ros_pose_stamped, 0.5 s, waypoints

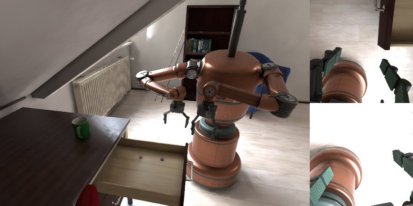R 283 -333 31, -6 -4 -100, -7 -100 5, 138. L 535 -158 141, 7 -5 -100, -25 -97 3, 98. Camera 1453 -246 742, -89 -18 -42, -20 98 1
right_pose: {position: {x: 0.2835, y: -0.3333, z: 0.0314}, orientation: {x: 0.999, y: -0.037, z: -0.028, w: 0.023}}
right_gripper: {position: 0.1380}
left_pose: {position: {x: 0.5346, y: -0.1583, z: 0.1415}, orientation: {x: 0.991, y: -0.126, z: 0.036, w: 0.019}}
left_gripper: {position: 0.0977}

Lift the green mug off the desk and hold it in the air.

right_pose: {position: {x: 0.4287, y: -0.4523, z: 0.1358}, orientation: {x: 0.973, y: -0.114, z: 0.182, w: 0.081}}
left_pose: {position: {x: 0.6056, y: -0.3143, z: 0.1816}, orientation: {x: 0.905, y: -0.401, z: 0.121, w: 0.069}}
left_gripper: {position: 0.0405}
